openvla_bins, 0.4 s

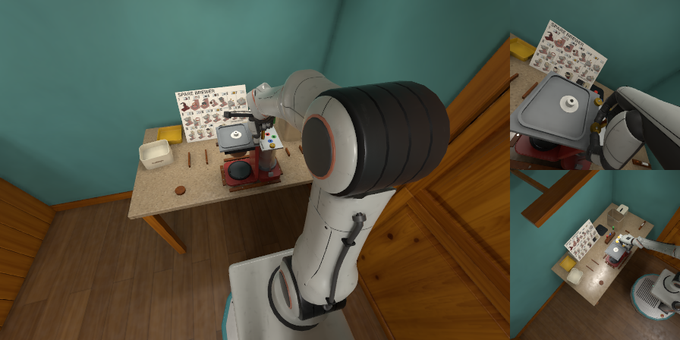R 2 -139 838, 0 64 77, 0 -77 64, 7, tips 22 48 155, 25 89 156, 9 64 89, -14 61 79, -31 59 72. Base. Camera 827, 0 -64 -77

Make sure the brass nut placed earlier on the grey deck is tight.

128 128 128 128 128 128 26 128 122 129 128 134 128 128 128 130 128 128 128 128 128 129 128 128 128
